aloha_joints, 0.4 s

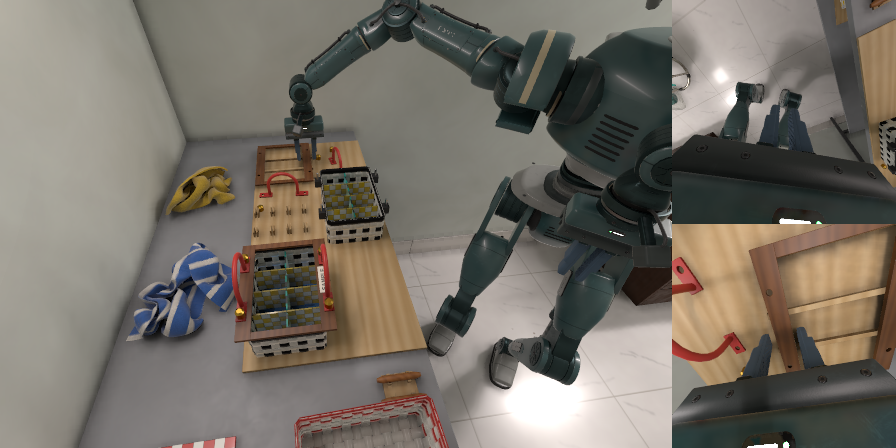R joints 52 113 -101 71 125 -54 -93, 89 -735 43, -1 1 -100, 61 -79 -1, 36. L joints 99 7 -88 104 -81 90 -84, 338 -53 204, 0 0 -100, -2 -100 0, 14. Torso joints 362. Base. Camera 786 -228 614, -60 -35 -72, -50 87 0
[1.727, 0.125, -1.542, 1.818, -1.408, 1.576, -1.467, 0.12, 0.907, 1.981, -1.771, 1.241, 2.182, -0.945, -1.628, 0.33, 0.362, 0.000, 0.000, 0.000]

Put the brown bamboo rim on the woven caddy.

[1.727, 0.125, -1.542, 1.818, -1.408, 1.576, -1.467, 0.12, 0.917, 1.972, -1.799, 1.239, 2.189, -0.918, -1.637, 0.33, 0.362, 0.000, 0.000, 0.000]
